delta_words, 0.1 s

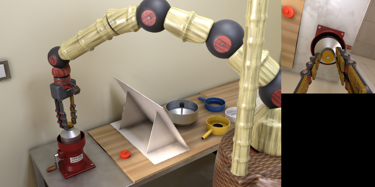R -316 653 1135, 0 100 0, -63 0 -78, 38. Camera 1656, -1 43 90, 100 3 0

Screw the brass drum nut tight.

R right 0 ccw 29
